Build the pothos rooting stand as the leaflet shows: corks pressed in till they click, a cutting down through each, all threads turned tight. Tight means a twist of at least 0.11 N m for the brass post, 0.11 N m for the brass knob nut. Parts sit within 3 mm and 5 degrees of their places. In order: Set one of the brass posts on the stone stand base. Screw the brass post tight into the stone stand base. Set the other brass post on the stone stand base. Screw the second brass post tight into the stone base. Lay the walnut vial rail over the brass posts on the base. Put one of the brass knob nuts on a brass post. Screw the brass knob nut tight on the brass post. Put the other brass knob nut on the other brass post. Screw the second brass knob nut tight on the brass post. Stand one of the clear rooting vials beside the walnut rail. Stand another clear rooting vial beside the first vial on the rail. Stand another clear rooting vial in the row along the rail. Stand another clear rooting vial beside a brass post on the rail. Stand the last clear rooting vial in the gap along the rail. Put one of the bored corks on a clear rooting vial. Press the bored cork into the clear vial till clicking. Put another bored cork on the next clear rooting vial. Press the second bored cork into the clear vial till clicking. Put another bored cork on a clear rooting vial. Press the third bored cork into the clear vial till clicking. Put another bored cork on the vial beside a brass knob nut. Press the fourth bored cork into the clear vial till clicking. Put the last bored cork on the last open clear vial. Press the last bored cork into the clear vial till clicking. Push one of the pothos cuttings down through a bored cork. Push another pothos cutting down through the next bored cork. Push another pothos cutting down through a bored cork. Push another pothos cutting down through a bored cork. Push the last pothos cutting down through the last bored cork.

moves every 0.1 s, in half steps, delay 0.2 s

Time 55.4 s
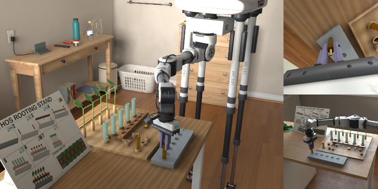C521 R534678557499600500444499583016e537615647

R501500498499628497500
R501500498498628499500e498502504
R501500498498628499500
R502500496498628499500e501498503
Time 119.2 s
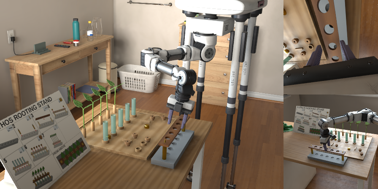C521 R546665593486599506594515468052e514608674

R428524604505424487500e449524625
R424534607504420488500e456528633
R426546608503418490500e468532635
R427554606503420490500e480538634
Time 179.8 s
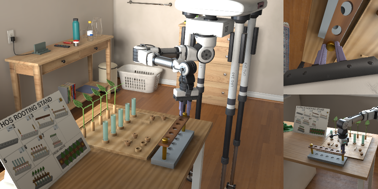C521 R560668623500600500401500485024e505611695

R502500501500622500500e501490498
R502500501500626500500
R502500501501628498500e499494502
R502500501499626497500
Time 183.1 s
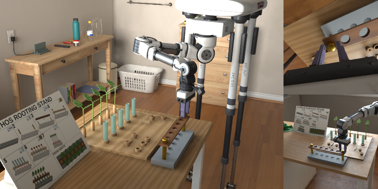C521 R560668623500600500448500414032e506601695

R500500500500466500500
R500500500500432500500
R500500500500400500500e496512503
R500500500500384500500
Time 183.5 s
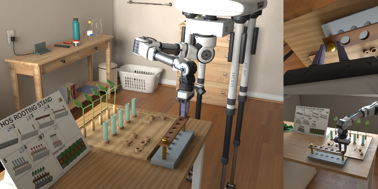C521 R560669623500600500469500405032e505602695

R500500500500376500500e501506498
R500502500500374500500
R498500499499372502500e500506500
R498500499499374502500
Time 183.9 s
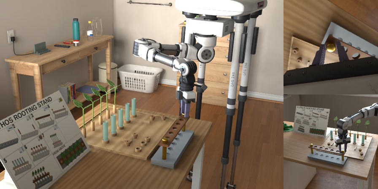C521 R560669623500600500551500414032e505604696

R500500500500374500500
R502500501502374501500e498512499
R500500500502374501500
R500500500499374502500e500502500
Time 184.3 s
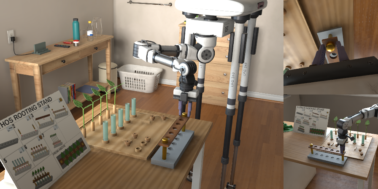C521 R560669623500600500599500485032e505607696

R500502500500374500500
R500500500500372500500e500504500
R500500500500372500500
R500500500499374502500e500504500
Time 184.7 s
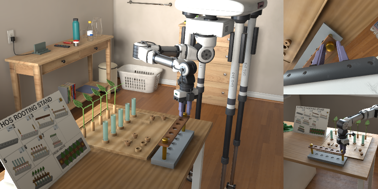C521 R560669623500600500566499575032e505608695

R500500500499374502500
R500500500499374502500e500504500
R500500500500374500500
R500500500502374501500e502500496
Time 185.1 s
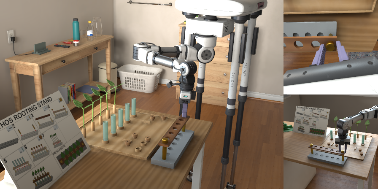C521 R560669623500600500495500600032e505610696

R500500500500374500500
R500500500500374500500e501500498
R500498500500374500500
R500500500499376502500
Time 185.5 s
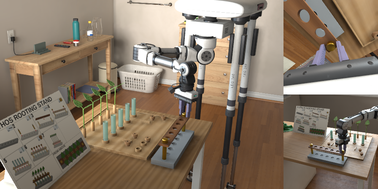C521 R560669623500600501419500559032e505611696

R500504500500388500500e500508500
R500500500500408500468
R500498500500444500500
hold
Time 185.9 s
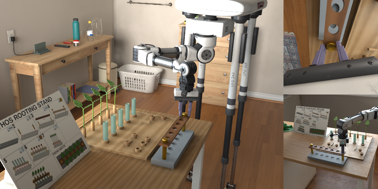C521 R560669623500600501401500485032e505611695

hold
R500500500500500500500
hold
R502500501500506500500
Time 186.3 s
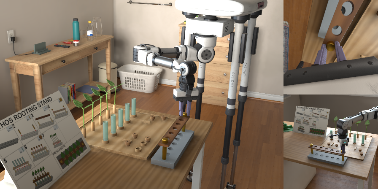C521 R560669623500600500403500476024e505612695

R502500501500534500500
R502500501500568500500e500494500
R502500501500600500500
R502500501500618500500e500492500
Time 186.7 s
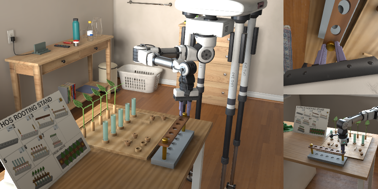C521 R560669623500600500400500506024e505611695

R502500501500626500500
R502500501500628500500e501492498
R502500501498626499500
R502500501498626499500e502490501
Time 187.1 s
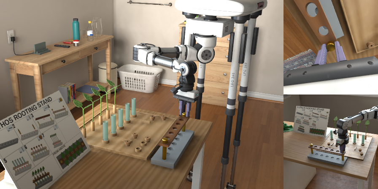C521 R560669623500600500432499574024e505610695

R502500501501626498500
R502500501499628497500
R502500501499628497500e500494500
R502500501500626500500
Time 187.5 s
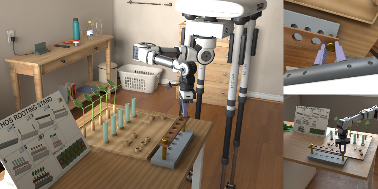C521 R560669623500600500525500597024e505609696

R502500501500626500500e501488498
R502500501501626498500
R502500501499626497500e502490501
R502500501499626497500
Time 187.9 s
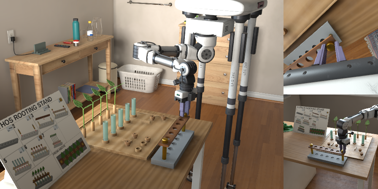C521 R560669623500600500586500551024e505608695

R502500501499626497500
R502500501501626498500e500496500
R502500501501626498500
R502500501499628497500e502486501
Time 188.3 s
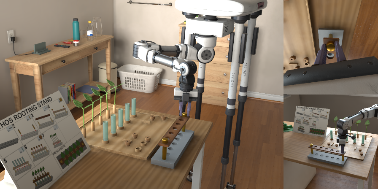C521 R560669623499600500594501466024e505606695

R502500501499628497500
R503500499499626497500
R503500499499626497500e502490501
R503500499498624499500
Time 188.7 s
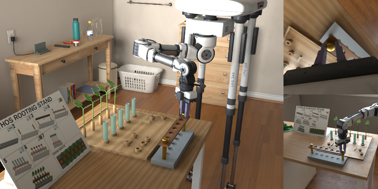C521 R560669623500600500533501406024e505604695

R502500501498612499500
R502500501498592499500
R502500501498556499500e502490501
hold
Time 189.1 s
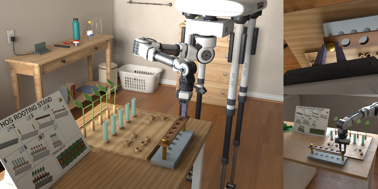C521 R560669623500600500457500410024e505602696

hold
hold
R502500501500500500510
R502500501500500500508
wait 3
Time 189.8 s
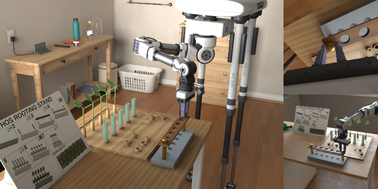C521 R560669623500600500448500415024e506601696

hold
R498500499500482500500
R498500499500452500500
R500500500500420500500
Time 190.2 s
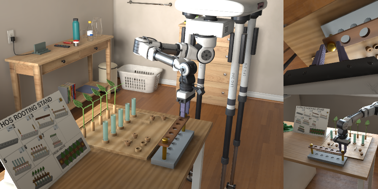C521 R560669623500600500449500414032e506601696

R500500500500398500500e497512501
R500500500500386500500
R500500500499382502500e501502498
R500502500499382502500
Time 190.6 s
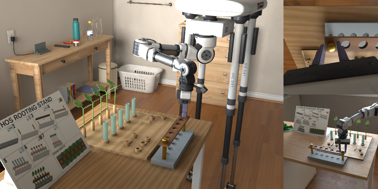C521 R560669623500600500505500400032e505604696

R500500500502382501500
R500500500502382501500e498510499
R500500500500382500500
R500500500500382500500e501502498
